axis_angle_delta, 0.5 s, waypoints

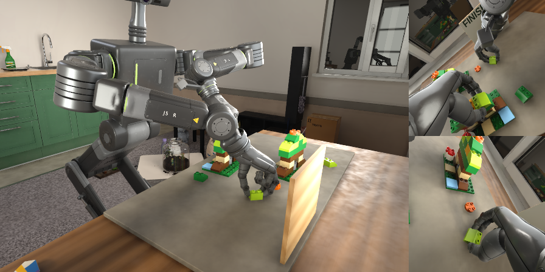R 624 -125 770, 0 0 -100, 67 74 0, 26, tips 15 27 124, 23 67 125, 5 67 125, -10 42 56, -22 41 51. L 461 -39 852, 1 -1 -100, -100 1 -1, 28, tips 15 -24 124, 23 -68 125, 6 -67 126, -10 -43 56, -22 -42 51. Base. Camera 880 -691 1117, -57 76 -31, 80 60 1

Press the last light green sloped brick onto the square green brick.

right position: 0.0 -0.1 -0.1; rotation: -0.98 -0.14 -0.13 0.1; gripper: 1.1; thumb: 0.3 3.1 -1.2; index: -0.2 -1.6 -0.5; middle: 0.0 -1.6 -0.6; ring: 0.0 0.0 0.1; little: 0.0 0.0 0.0
left position: 1.0 0.9 2.6; rotation: 0.13 0.16 -0.98 1.1; gripper: 4.3; thumb: 0.0 0.7 0.0; index: 0.0 -0.8 0.0; middle: 0.0 -0.9 0.0; ring: 0.0 0.3 0.4; little: 0.0 0.1 0.3
base: 0.0 0.0 0.0
